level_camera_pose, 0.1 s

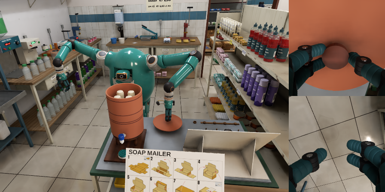R -704 686 1457, 0 100 1, 92 0 -39, 28, tips 0 -23 145, 12 22 146, -12 22 147. L 138 779 1130, -1 100 0, 6 0 100, 29, tips 0 23 145, 12 -23 147, -12 -23 146. Base. Camera 1666, -2 47 88, 100 4 0
R324671614500600501592500461028t500500500i500500500m500500500 L534695532499600500506500600029t500500500i500500500m500500500 B500500500

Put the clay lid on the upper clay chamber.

R324672614500600501592500461028 L534684530499600500491500600014t500480493i500514496m500514496
